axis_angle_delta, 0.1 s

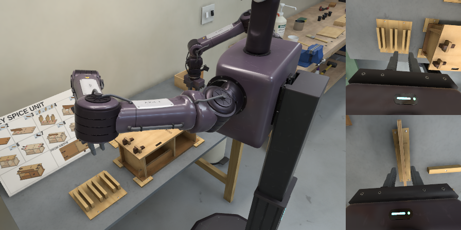R 461 -322 89, 0 0 -100, -98 18 0, 36. L 465 339 210, 0 0 -100, -19 -98 0, 26. Base. Camera -186 761 901, 47 -65 -60, -81 -58 -1

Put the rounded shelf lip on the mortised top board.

right position: 0.0 -0.1 -2.1
left rotation: -0.19 0.98 0.05 0.1
base: 0.0 0.0 0.0
